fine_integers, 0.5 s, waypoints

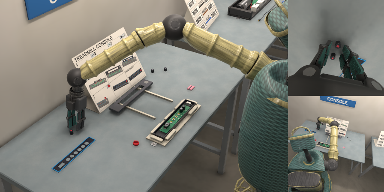R 923 96 32, 2 20 -98, -99 13 1, 35. Base. Camera 136 1309 1171, 29 -77 -57, -94 -35 0
92340,9597,3150,-19619,22480,2135,3454,0,0,0

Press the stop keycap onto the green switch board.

92392,9477,3134,-19615,22476,2135,0,0,2,-1
